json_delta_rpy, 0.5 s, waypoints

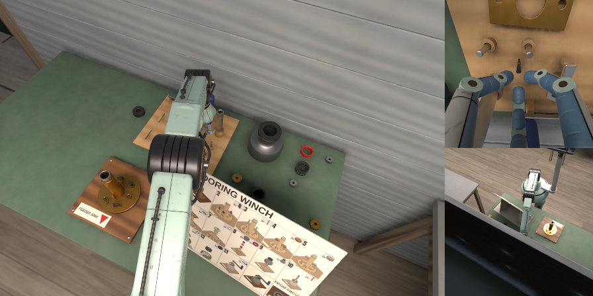R 647 225 62, 4 -4 -100, 49 87 -1, 17, tips 0 -17 147, 14 8 146, -14 8 147. Base. Camera 144 -37 867, 48 18 -86, 40 -92 4

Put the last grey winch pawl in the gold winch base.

{"arm": {"position": {"x": 0.2, "y": -0.3, "z": -31.4}, "rotation": {"roll": -1.7, "pitch": 3.0, "yaw": -0.1}, "index": {"index_x": -0.2, "index_y": -0.2, "index_z": 0.0}, "middle": {"middle_x": -0.1, "middle_y": 0.0, "middle_z": 0.0}}, "base": {"forward": -0.5, "left": 0.3, "turn_left": 0.0}}
